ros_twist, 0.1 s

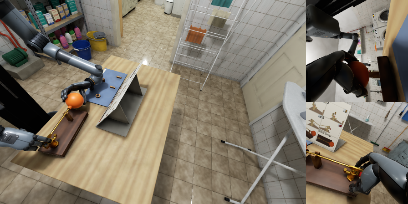R 502 -2 891, -9 25 -96, 95 30 -1, 32, tips 17 13 124, 27 80 125, 6 44 75, -13 40 67. L 411 225 880, 68 -71 -19, 55 67 -50, 84, tips 16 3 124, 28 -96 125, 6 -100 124, -17 -94 121. Base. Camera 978 66 1510, -27 56 -78, 81 57 13

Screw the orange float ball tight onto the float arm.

right_twist: {linear: {x: 0.000, y: 0.000, z: 0.000}, angular: {x: 0.00, y: 0.00, z: 0.00}}
right_gripper: {position: 0.032}
right_thumb: {thumb_x: 0.000, thumb_y: 0.000, thumb_z: 0.000}
right_index: {index_x: 0.000, index_y: 0.000, index_z: 0.000}
right_middle: {middle_x: 0.000, middle_y: 0.000, middle_z: 0.000}
right_ring: {ring_x: 0.000, ring_y: 0.000, ring_z: 0.000}
left_twist: {linear: {x: -0.002, y: 0.000, z: 0.011}, angular: {x: -0.49, y: 1.16, z: 0.03}}
left_gripper: {position: 0.086}
left_thumb: {thumb_x: 0.000, thumb_y: 0.000, thumb_z: 0.000}
left_index: {index_x: 0.000, index_y: -0.011, index_z: -0.002}
left_middle: {middle_x: 0.000, middle_y: -0.013, middle_z: 0.000}
left_ring: {ring_x: 0.000, ring_y: -0.021, ring_z: -0.001}
cmd_vel: {linear: {x: 0.000, y: 0.000}, angular: {z: 0.00}}
